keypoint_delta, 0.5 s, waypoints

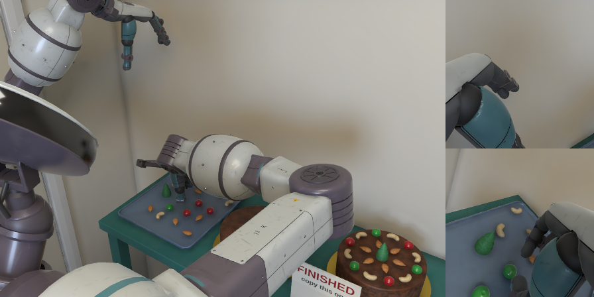R -127 845 1145, 1 100 5, 17 -5 98, 17, tips 24 32 133, 26 85 135, 8 54 93. L -217 437 1245, 13 98 18, -63 22 -74, 119, tips 22 14 152, 30 -130 154, 6 -130 154. Camera 1726, -1 52 86, 100 2 0

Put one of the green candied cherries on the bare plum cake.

R498530505498501495501501504t500500500i500500500m500499500 L500500500
